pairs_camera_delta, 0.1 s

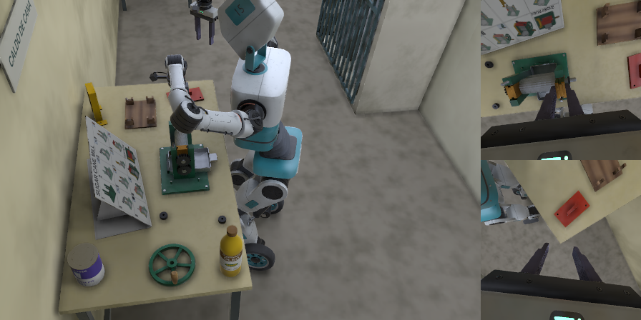R -168 -574 2107, -4 68 73, -85 -41 33, 62. L -251 -180 1821, -4 68 73, -16 -73 66, 23. Base. Camera 2251, 4 -68 -73

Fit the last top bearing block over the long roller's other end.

R: position x=+0 y=+0 z=+0 | L: position x=+0 y=+1 z=+1 grip=-5
